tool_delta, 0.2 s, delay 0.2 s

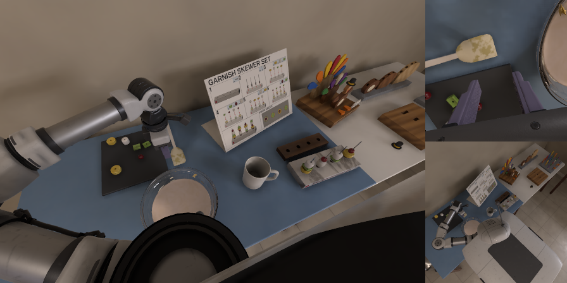R -160 484 346, 0 100 1, 33 1 -94, 46. Base. Head -22 52. Camera 605, 0 79 62, 100 0 0

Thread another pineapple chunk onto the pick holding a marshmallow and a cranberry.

R381475528499500500500 B500500500
